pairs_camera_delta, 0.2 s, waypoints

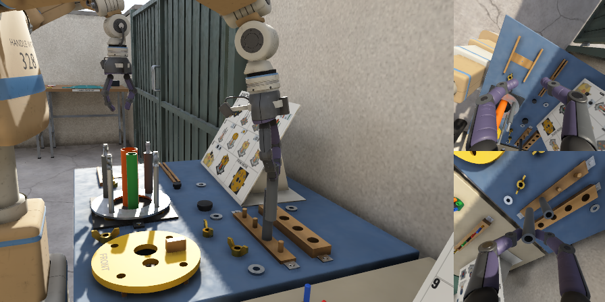R 89 36 679, 15 97 18, 32 -22 92, 15, tips 0 -17 146, 0 14 146. L -333 -141 1129, -3 97 24, 61 -17 77, 38, tips 0 28 146, 0 -27 146. Base. Camera 367, 3 -97 -24

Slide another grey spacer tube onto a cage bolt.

R: position x=-48 y=-28 z=+12 rotation rx=+0.0 ry=-10.8 rz=-2.2 grip=-15 thumb thumb_x=+0 thumb_y=+11 thumb_z=-4 index index_x=+0 index_y=-17 index_z=-6 | L: position x=+0 y=+0 z=+0 grip=+1 thumb thumb_x=+0 thumb_y=+0 thumb_z=+0 index index_x=+0 index_y=+0 index_z=+0 | base forward=+0 left=+0 turn_left=+0.0
